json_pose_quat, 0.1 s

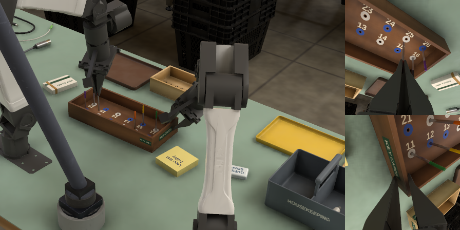R 375 56 38, 11 56 -82, -10 83 55, 18. L 298 251 91, 22 10 -97, -44 90 -1, 3. Camera -612 -701 875, 66 51 -54, 63 -77 5
{"right": {"position": [0.375, 0.056, 0.038], "rotation": [0.067, -0.030, 0.954, 0.290], "gripper": 0.018}, "left": {"position": [0.298, 0.251, 0.091], "rotation": [0.120, -0.224, 0.967, 0.023], "gripper": 0.003}}

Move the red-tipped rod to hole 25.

{"right": {"gripper": 0.017}, "left": {"position": [0.297, 0.252, 0.086], "rotation": [0.123, -0.224, 0.967, 0.022], "gripper": 0.000}}
